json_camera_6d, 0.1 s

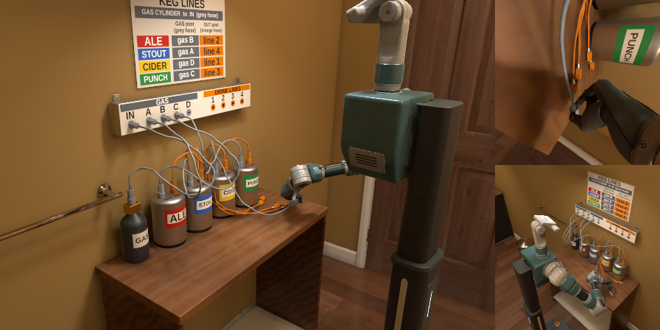R 212 151 1685, 52 48 71, -81 1 59, 4, tips 16 33 124, 16 60 125, 7 44 64, -10 41 57, -22 40 52. Base. Camera 727, 1 -95 -32
{"arm": {"position": [0.212, 0.151, 1.685], "rotation": [-0.273, 0.877, -0.395, -0.810, 0.012, 0.587], "gripper": 0.004, "thumb": [0.016, 0.033, 0.124], "index": [0.016, 0.060, 0.125], "middle": [0.007, 0.044, 0.064], "ring": [-0.010, 0.041, 0.057], "little": [-0.022, 0.040, 0.052]}, "base": [0.000, 0.000, 0.000]}

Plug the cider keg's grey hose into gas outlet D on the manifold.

{"arm": {"position": [0.200, 0.117, 1.663], "rotation": [-0.276, 0.860, -0.429, -0.859, -0.020, 0.512], "gripper": 0.000, "thumb": [0.018, 0.052, 0.117], "index": [0.019, 0.042, 0.118], "middle": [0.007, 0.045, 0.062], "ring": [-0.010, 0.041, 0.056], "little": [-0.021, 0.040, 0.051]}, "base": [0.000, 0.000, 0.000]}
